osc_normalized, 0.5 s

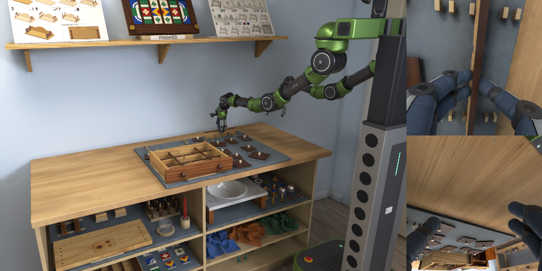R 707 -1 138, -32 38 -87, -77 -64 1, 83, tips 0 -51 146, 12 49 147, -12 50 146. L 784 376 58, 5 0 -100, 100 0 5, 5, tips 0 13 146, 12 -10 147, -12 -10 148. Base. Camera -1003 1398 723, 85 -42 -32, -45 -89 -1

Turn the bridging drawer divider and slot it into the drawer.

[0.000, 0.001, 0.000, 0.000, 0.000, 0.000, -0.34, 0.000, 0.000, 0.000, 0.000, 0.000, 0.000, 0.000, 0.000, 0.000, 0.002, -0.004, 0.176, -0.003, 0.004, -0.014, 1.00, 0.000, -0.190, -0.134, 0.000, 0.146, -0.091, 0.000, 0.149, -0.094, 0.000, 0.000, 0.000]
